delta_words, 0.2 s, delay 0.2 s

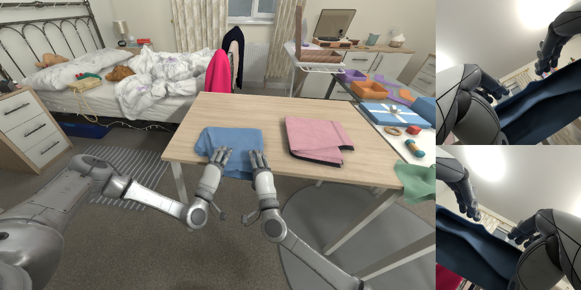R 134 503 458, -10 34 93, -4 -94 34, 104, tips 9 -10 133, 25 112 134, 6 113 135, -11 113 131. L 32 503 475, 39 35 85, -14 94 -32, 104, tips 9 10 133, 24 -111 135, 6 -113 135, -11 -113 131. Base. Camera 1253, 0 65 76, 100 0 0

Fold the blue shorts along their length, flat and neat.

R right 1 up 2 near 2 close 11t501506501i500491501m500495500r500494500 L left 3 up 1 near 2 tipaway 0 close 13t501491501i500502500m500506500r500505500
